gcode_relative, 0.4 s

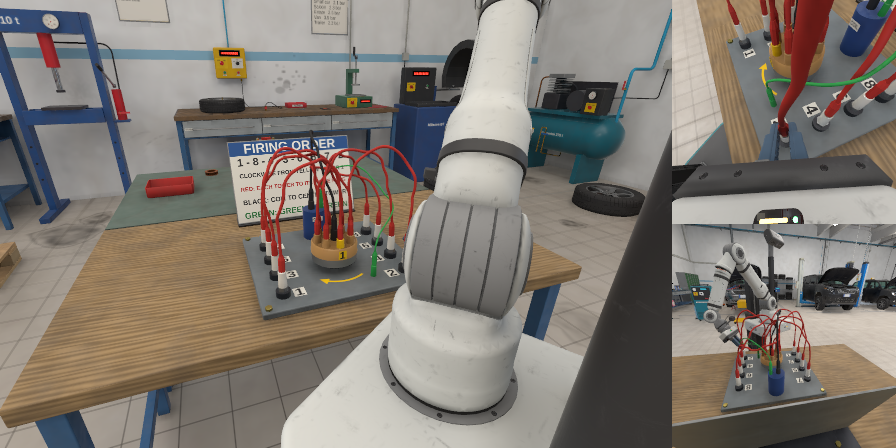R 286 -359 101, 52 42 -74, 62 -78 0, 13. Base. Camera -31 344 475, 56 -72 -40, -79 -61 0

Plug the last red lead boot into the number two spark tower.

G91 G1 X-0.1 Y0.1 Z-14.6 A-0.6 B0.0 C0.2 S0.0
